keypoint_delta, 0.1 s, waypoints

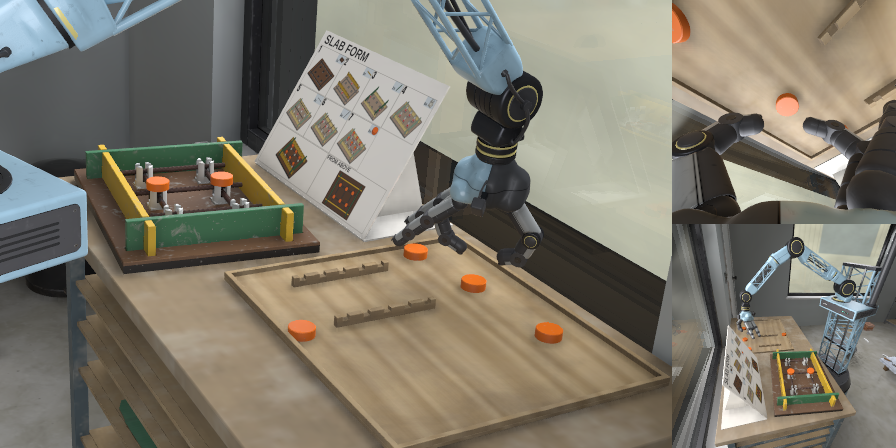R 270 689 1548, 1 99 15, -93 -4 37, 48, tips 0 -37 158, 30 125 157, 0 34 160, -30 125 157. Camera 1556, 2 39 92, 100 -6 0

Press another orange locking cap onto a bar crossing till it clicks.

R499504502505500498496500502t500499500i500500500m500500500r500500500
